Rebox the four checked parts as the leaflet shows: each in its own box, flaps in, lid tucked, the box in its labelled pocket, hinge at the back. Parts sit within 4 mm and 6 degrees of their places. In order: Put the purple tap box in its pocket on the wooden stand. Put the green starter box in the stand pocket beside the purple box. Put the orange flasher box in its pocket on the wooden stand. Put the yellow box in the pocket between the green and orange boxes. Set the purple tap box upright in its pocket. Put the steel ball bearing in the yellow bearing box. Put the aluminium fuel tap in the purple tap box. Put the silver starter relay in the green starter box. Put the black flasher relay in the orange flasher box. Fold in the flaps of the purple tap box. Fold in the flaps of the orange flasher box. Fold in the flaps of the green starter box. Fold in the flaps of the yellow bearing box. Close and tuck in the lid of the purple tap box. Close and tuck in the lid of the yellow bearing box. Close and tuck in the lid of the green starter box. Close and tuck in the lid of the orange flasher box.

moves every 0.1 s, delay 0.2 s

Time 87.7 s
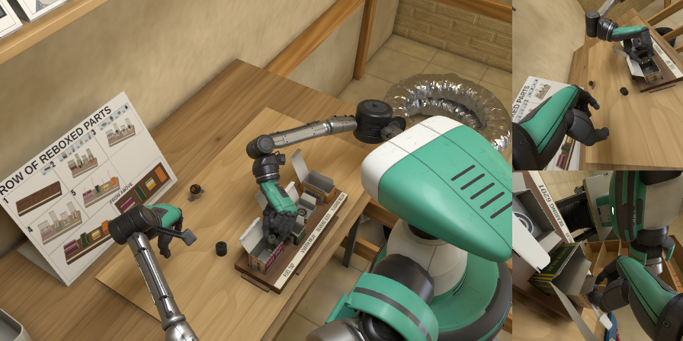C547 R513761445467578447582495443007t515531624i515561625m506545563r490543556l478542551e581732516 L458736424500600501473501404026t515482625i515425626m506456574r490460566l478461560e491711332

Rt501494500i499503500
Rt501494501
hold
Rt501493501i499504501
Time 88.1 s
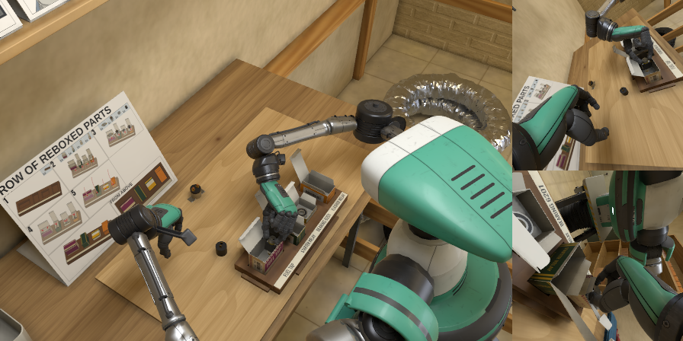C547 R513761445467578446582495443008t515530623i516561624m506545563r490543556l478542551e581732516 L458736424500600501473501404026t515482625i515425626m506456574r490460566l478461560e491711332

hold
Rt502493501
Rt502492502
Rt500498501i500502501m500498511r500497510l501497508
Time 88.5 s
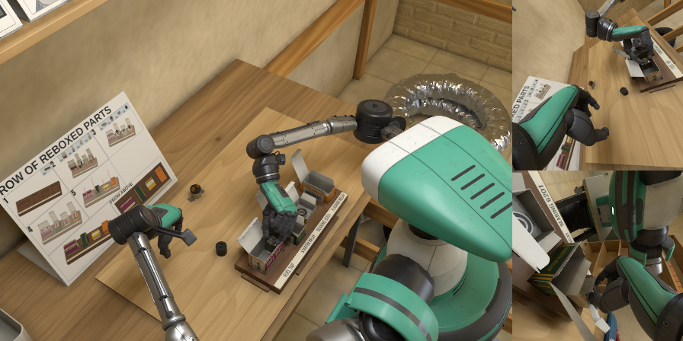C547 R513761445467578446582495443008t516530623i516561625m506545563r490543556l478542551e581732516 L458736424500600501473501404026t515482625i515425626m506456574r490460566l478461560e491711332

Rt500504499i501497499m500498510r500497509l501497507
Rt500507498i501494498m500500503r500499503l501499502
R500500501501499501500t500504499i500497499m500500497r500500497
R501497501502499503500t500500501i499500500
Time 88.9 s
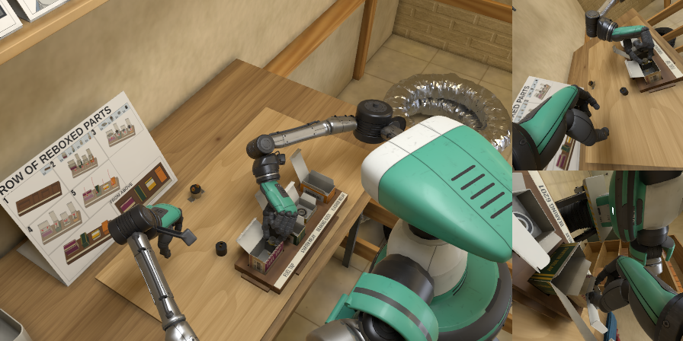C547 R513761445467578447582495443005t515532623i516560624m507543571r490540564l479539557e581732516 L458736424500600501473501404026t515482625i515425626m506456574r490460566l478461560e491711332

R502496501502500503500i500499500m500500499r500501499
R501497501501500502500t500501500
R499499498504500499500i500498500
R496499494509500495500t500502499
